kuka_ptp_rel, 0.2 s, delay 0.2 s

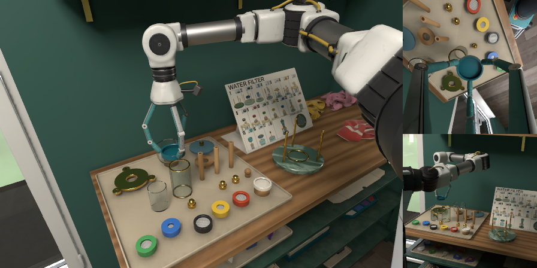R joints 122 73 -121 98 -82 87 126, 474 -399 207, 1 1 -100, 23 97 1, 65, tips 0 -38 199, 33 19 199, -35 20 200. Torso joints 389. Base. Camera 197 158 575, 28 -84 -47, -96 -29 -6

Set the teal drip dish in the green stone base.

PTP_REL {A1 1.37, A2 7.51, A3 2.45, A4 2.02, A5 -2.70, A6 5.02, A7 -3.92}
GRIP(50.7)
